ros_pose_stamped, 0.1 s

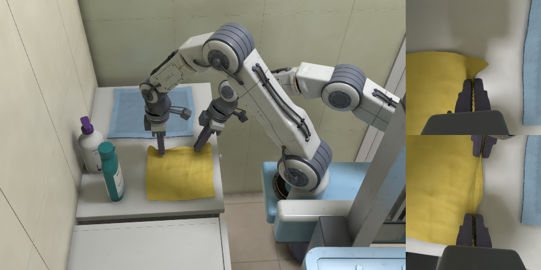R 496 447 41, -8 41 -91, 99 12 -3, 3. L 487 557 40, -3 0 -100, 100 6 -3, 3. Camera -374 423 1049, 67 1 -74, 0 -100 0
right_pose: {position: {x: 0.4965, y: 0.4468, z: 0.0410}, orientation: {x: -0.650, y: -0.729, z: -0.130, w: 0.172}}
right_gripper: {position: 0.0025}
left_pose: {position: {x: 0.4866, y: 0.5570, z: 0.0397}, orientation: {x: -0.685, y: -0.729, z: 0.011, w: 0.013}}
left_gripper: {position: 0.0026}

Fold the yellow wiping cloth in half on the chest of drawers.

right_pose: {position: {x: 0.4830, y: 0.4457, z: 0.0527}, orientation: {x: -0.644, y: -0.730, z: -0.123, w: 0.192}}
right_gripper: {position: 0.0053}
left_pose: {position: {x: 0.4727, y: 0.5561, z: 0.0525}, orientation: {x: -0.684, y: -0.729, z: 0.012, w: 0.012}}
left_gripper: {position: 0.0051}
